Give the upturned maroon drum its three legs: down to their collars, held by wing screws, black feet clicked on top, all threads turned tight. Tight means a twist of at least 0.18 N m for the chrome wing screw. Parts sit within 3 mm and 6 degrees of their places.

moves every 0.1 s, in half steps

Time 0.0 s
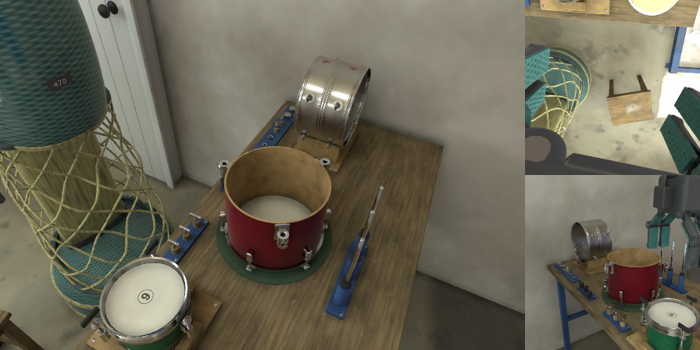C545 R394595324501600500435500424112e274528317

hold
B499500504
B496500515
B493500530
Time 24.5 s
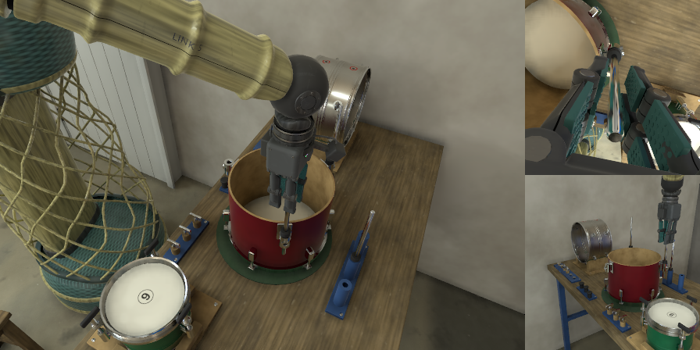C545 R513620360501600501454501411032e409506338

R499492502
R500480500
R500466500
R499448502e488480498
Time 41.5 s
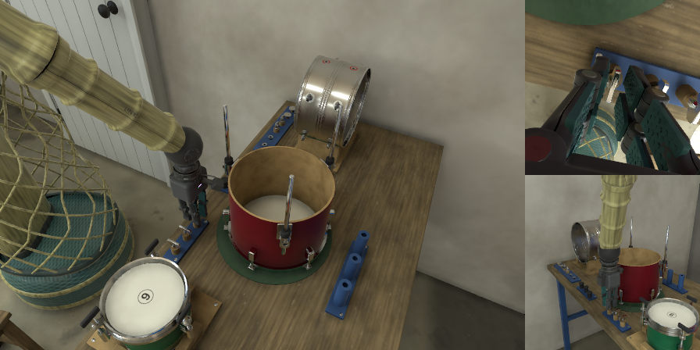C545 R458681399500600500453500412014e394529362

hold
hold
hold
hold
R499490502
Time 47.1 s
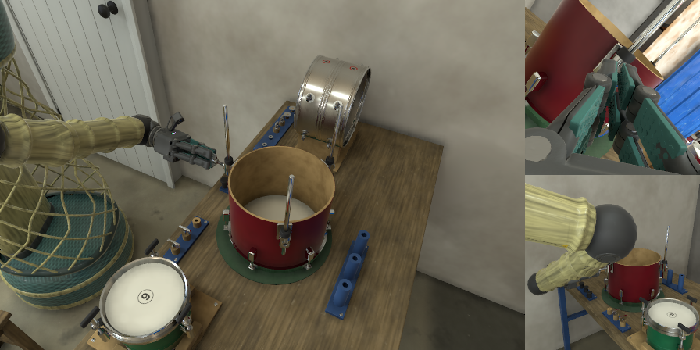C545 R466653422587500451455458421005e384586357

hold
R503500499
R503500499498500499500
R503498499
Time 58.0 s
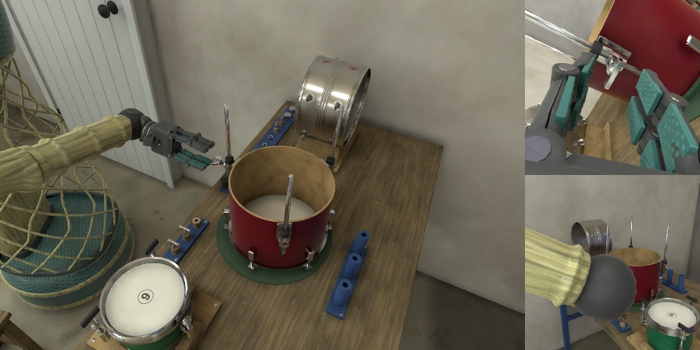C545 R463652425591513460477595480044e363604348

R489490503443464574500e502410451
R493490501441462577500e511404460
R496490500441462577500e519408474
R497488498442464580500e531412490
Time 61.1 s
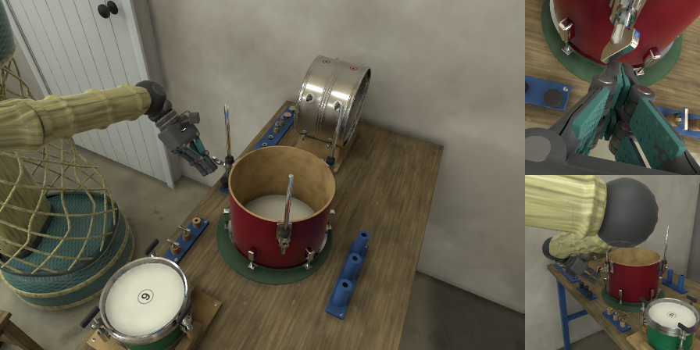C545 R466661422561571465451499413000e376574345

R524488543e529508530
R521476537
R513462521
R506452506
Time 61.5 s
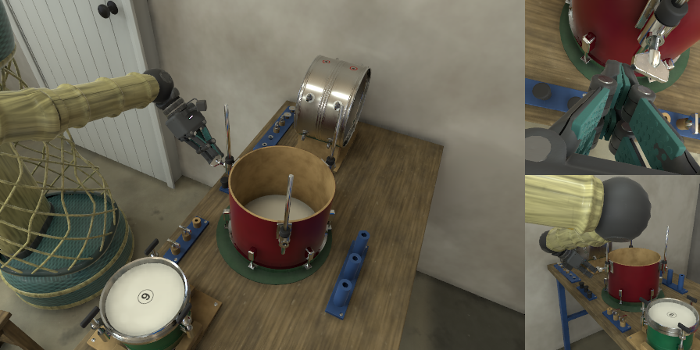C545 R470656429561571465451499413000e381574350

R497452489
R488460477
R480478466e471490470
R477494460e464498466
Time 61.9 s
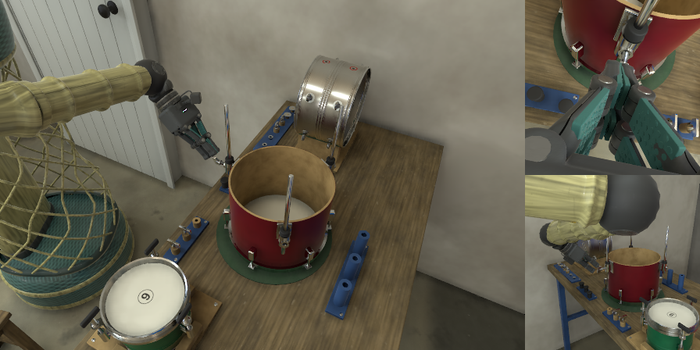C545 R467649424561571465451499413000e378569345

R475508459
R479522463
R488538477
R497548494
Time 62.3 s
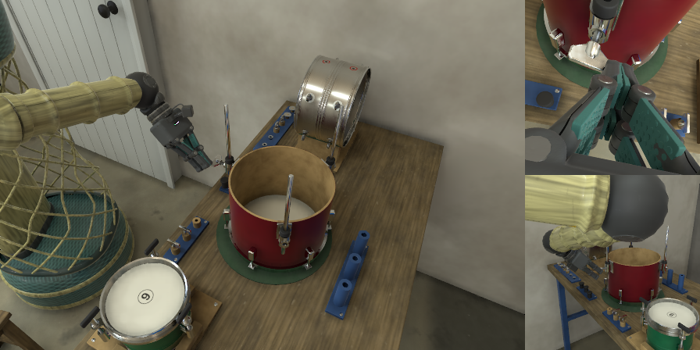C545 R463654417561571465451499413000e372570340

R508546511
R514536524e520528525
R520520538
R522506542
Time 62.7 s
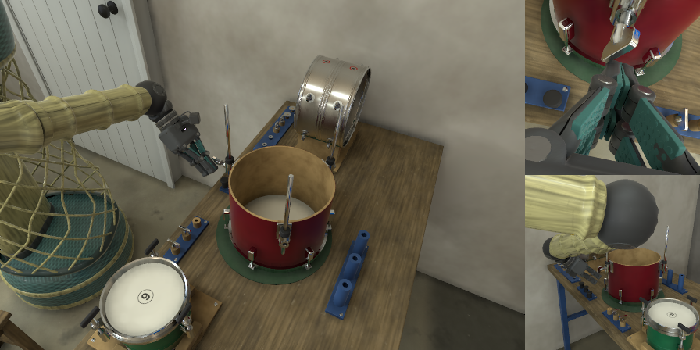C545 R466661422561571465451499413000e376575345

R524488543
R521476537
R513460521
R503452506e498486495
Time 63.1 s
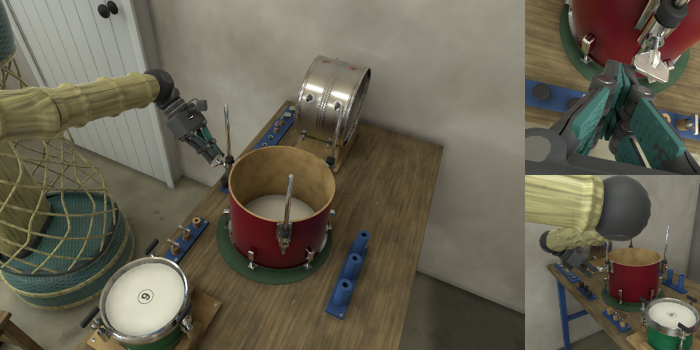C545 R470655429561571465451499413000e382573350

R497452489
R488462477
R480478466
R475494459
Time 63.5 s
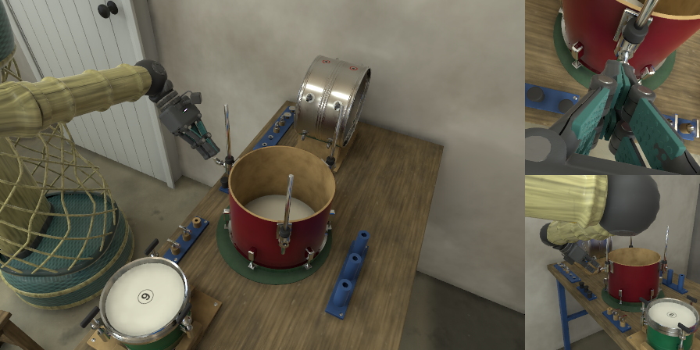C545 R467649423561571465451499413000e378570345

R476508457
R479522463
R488538480e484518491
R498548495e499526506
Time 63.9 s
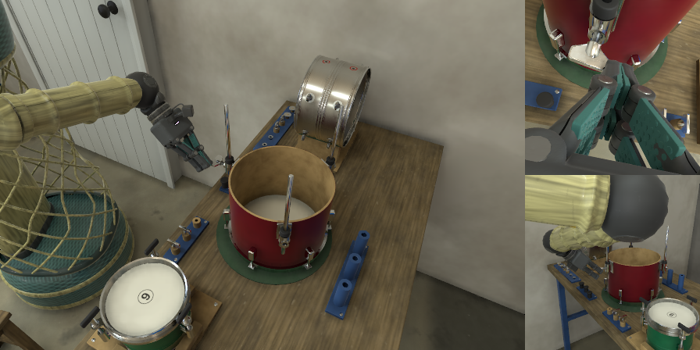C545 R463654417561571465451499413000e372570340

R508546511e510526515
R514536524
R520520538
R524504543
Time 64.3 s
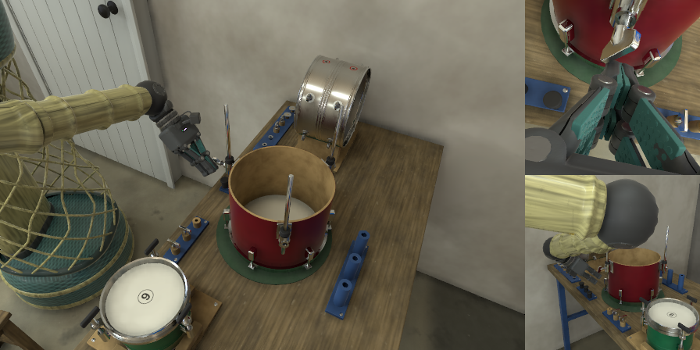C545 R467661422561571465451499413000e376575345

R524488543
R522476535
R512462520
R503452506e500484496
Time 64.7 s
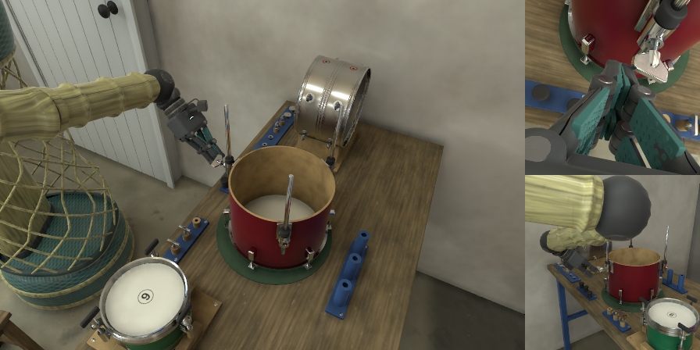C545 R470655428561571465451499413000e382573350

R496452491e486484481
R488462477
R479478463
R477492460
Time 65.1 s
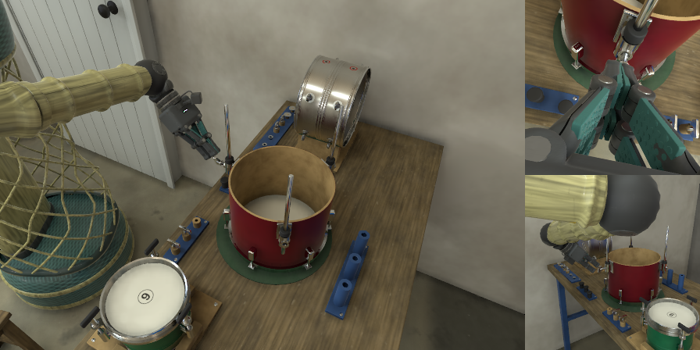C545 R467648423561571465451499413000e378569345

R483500472
hold
R500500500
hold
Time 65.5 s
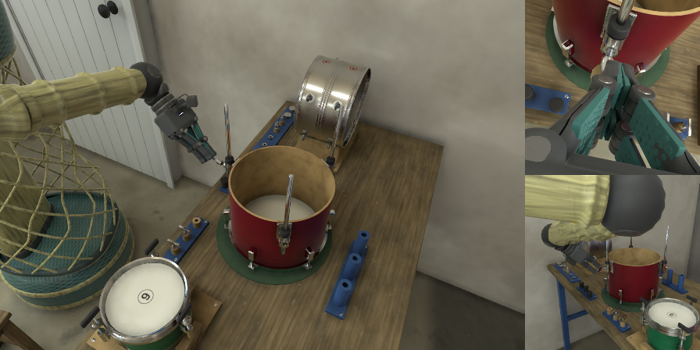C545 R466649420561571465451499413000e375569342

R501502498
R493510487
R489522478
R492538482e489520496
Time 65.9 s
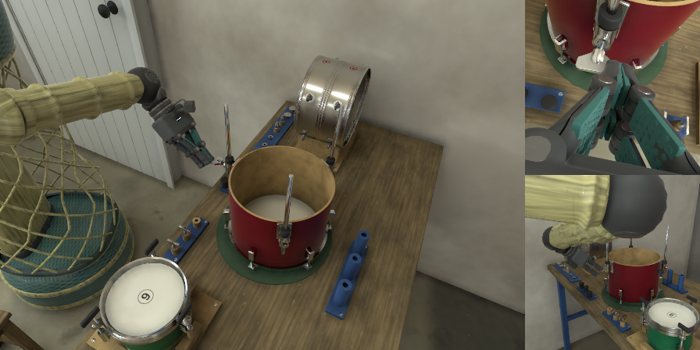C545 R464652418561571465451499413000e373569340

R498548495
R509548509
R516536525
R520520538
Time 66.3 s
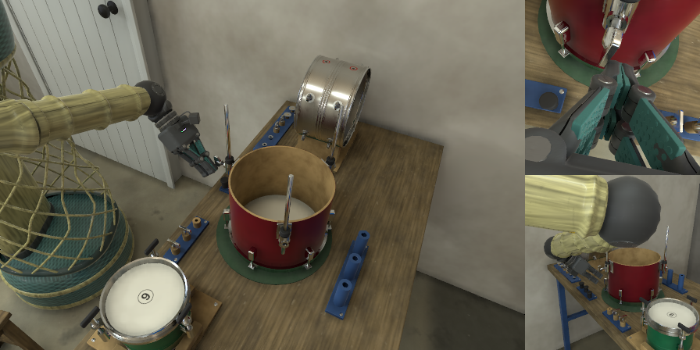C545 R466661420561571465451499413000e375574344

R521504544
R522488542e527508529
R521476537
R512462520
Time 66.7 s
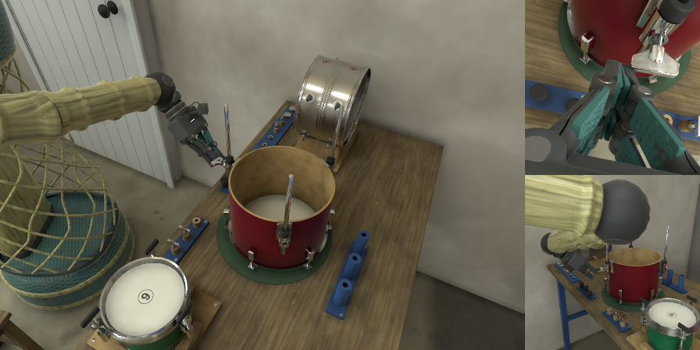C545 R471658429561571465451499413000e381575350

R504452505
R495454488
R488462477e480482475
R480478466e468490466
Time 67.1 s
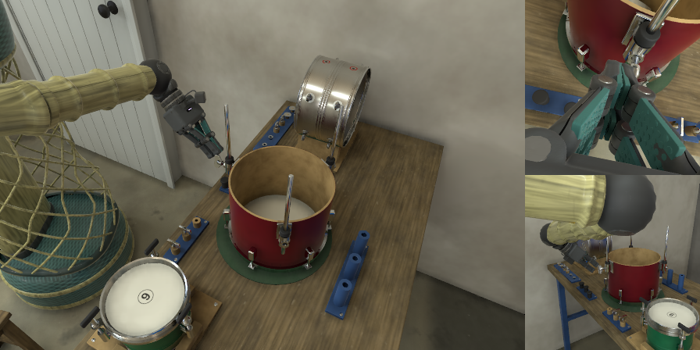C545 R469649426561571465451499413000e380570347

R475494459
R476510457
R481522464
R488538480
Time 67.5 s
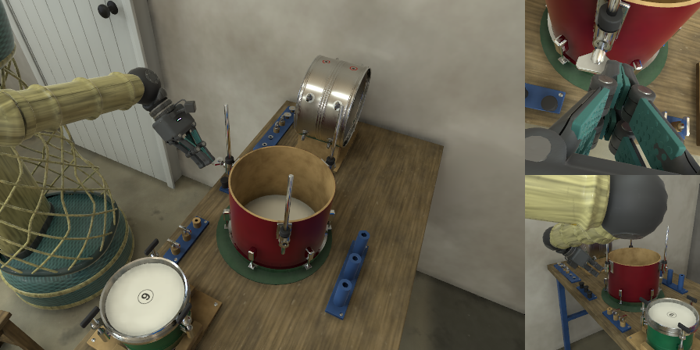C545 R464652417561571465451499413000e373569340

R498548495e501524507
R509548509e511530517
R516538525
R520520538
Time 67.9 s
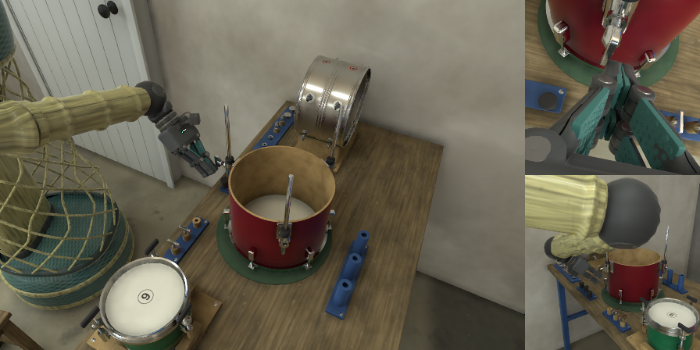C545 R467661420561571465451499413000e375574343

R523502545
R524486543
R519478536
R510484519
